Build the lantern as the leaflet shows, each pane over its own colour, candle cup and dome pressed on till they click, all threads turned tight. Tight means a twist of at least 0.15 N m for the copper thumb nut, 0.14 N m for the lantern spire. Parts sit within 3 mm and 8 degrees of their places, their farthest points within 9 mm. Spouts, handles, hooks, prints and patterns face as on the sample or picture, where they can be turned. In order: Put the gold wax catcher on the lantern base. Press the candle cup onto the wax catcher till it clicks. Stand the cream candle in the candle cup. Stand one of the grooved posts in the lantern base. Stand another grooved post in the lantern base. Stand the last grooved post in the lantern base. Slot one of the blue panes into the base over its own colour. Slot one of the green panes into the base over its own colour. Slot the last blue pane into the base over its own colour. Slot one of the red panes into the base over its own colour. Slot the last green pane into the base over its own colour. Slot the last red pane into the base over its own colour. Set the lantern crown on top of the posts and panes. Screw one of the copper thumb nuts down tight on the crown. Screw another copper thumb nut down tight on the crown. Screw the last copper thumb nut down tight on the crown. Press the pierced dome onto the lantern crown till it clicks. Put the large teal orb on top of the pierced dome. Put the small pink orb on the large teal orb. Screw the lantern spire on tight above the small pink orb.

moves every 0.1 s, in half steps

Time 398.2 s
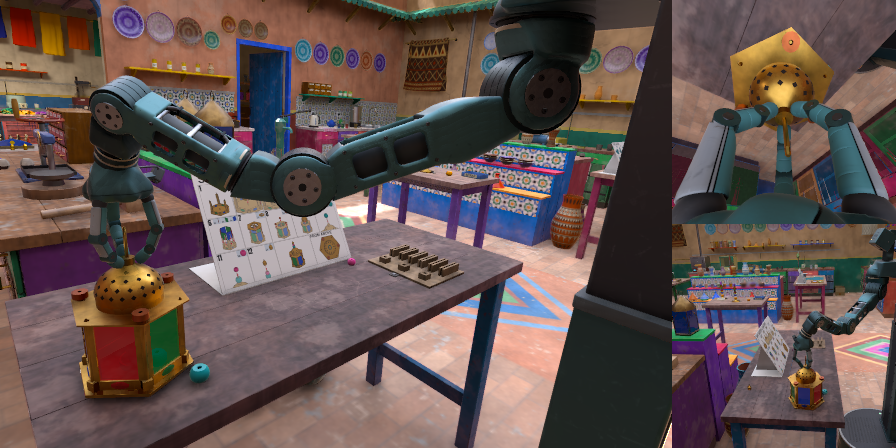C517 R418562403506600496571493430021t500483652i516509653m482510652e489526396

R500462500t500489500i508505500m492505500
R500444500t500486500i512507500m489506500
R500432500t500489501m492505501
R500428500i506503500
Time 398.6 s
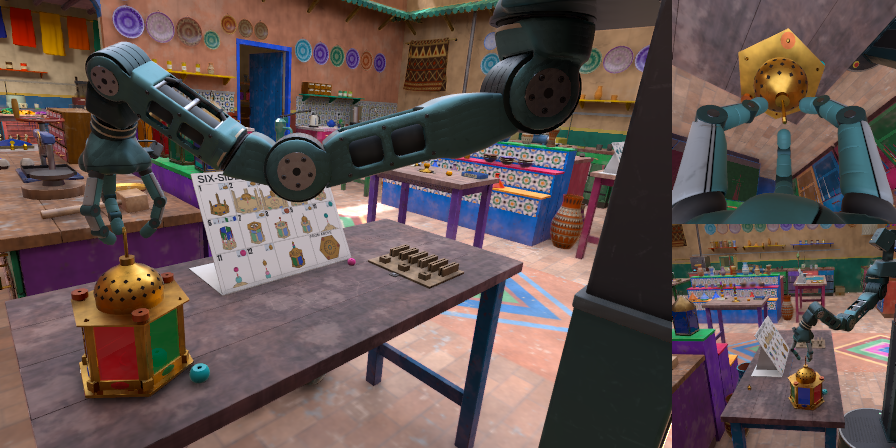C517 R418549403505600496571493430046t500469652i527515652m473516652e487521396

R514438498501504504500
R537452491504510513500
R559482485505514520500
R575518482503516524500
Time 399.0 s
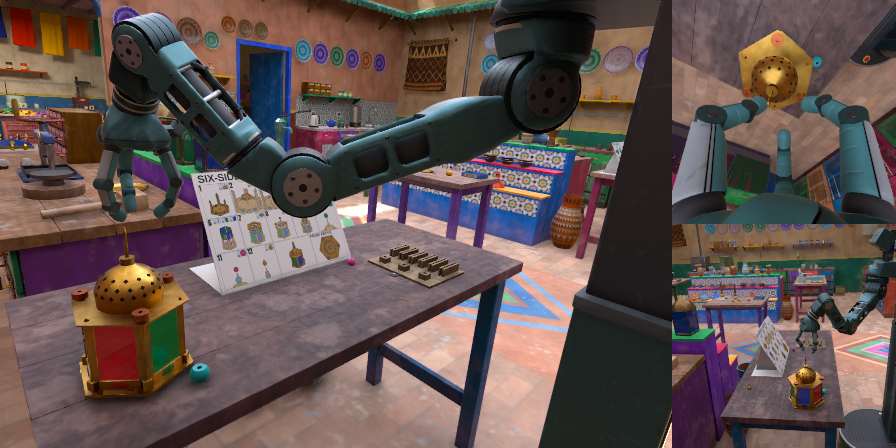C517 R426542401494600498566503425047t500468652i528516653m472516653e489526394

R579548480503516527500
R575566482501516528500
R569578484501518526500
R563586487500518518500
